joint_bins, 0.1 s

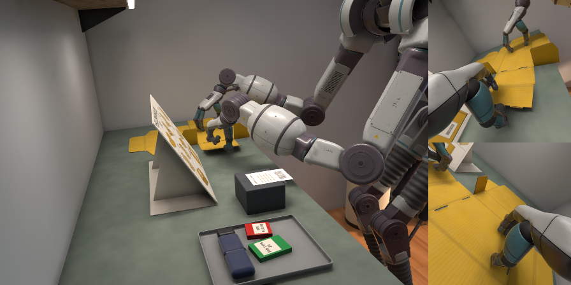R joints 43 20 15 98 36 -86 -30, 722 -427 23, 1 -1 -100, 93 36 1, 63, tips 20 16 153, 30 100 154, 6 99 154. L joints 55 15 -38 100 41 -66 -6, 696 -107 22, 3 -19 -98, -62 76 -16, 25, tips 25 -27 132, 25 -90 135, 8 -54 93. Torso joints 441. Base. Camera 751 1185 489, -2 -95 -32, -100 5 -8

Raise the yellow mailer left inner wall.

128 128 128 128 128 128 128 131 128 128 128 128 128 128 128 128 128 128 128 129 128 132 130 126 47 128 128 128 128 128 128 128 128 128 128 128 128 128
